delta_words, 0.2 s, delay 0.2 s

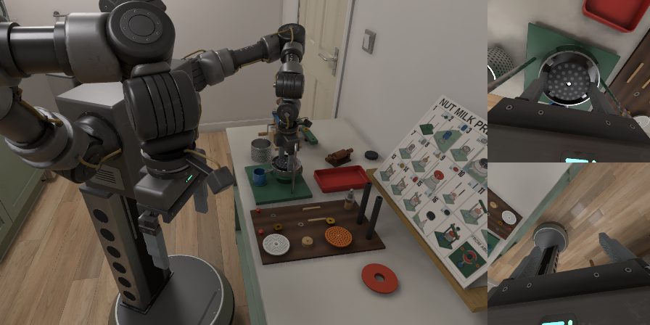R -100 369 358, 0 100 0, -37 0 -93, 110. L 141 672 987, 0 100 0, 26 0 -96, 76. Base. Camera 768, -1 56 83, 100 2 0

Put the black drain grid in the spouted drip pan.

R right 0 L down 10 tipaway 0 close 4 B500500500
